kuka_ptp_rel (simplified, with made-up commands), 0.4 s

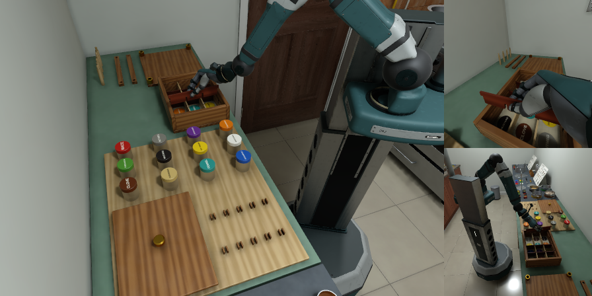R joints 105 47 106 -28 58, -74 -640 137, 37 -58 -72, -85 -53 0, 2, tips 15 37 125, 24 54 126, 7 54 126. Torso joints 750. Base. Camera 850 -375 767, -71 -11 -70, -16 99 1

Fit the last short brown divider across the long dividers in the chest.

PTP_REL {A1 -0.10, A2 -0.05, A3 0.09, A4 -0.05, A5 0.04}
GRIP(0.0)
SET_base({forward 40.6, left -1.6, turn_left -4.58})
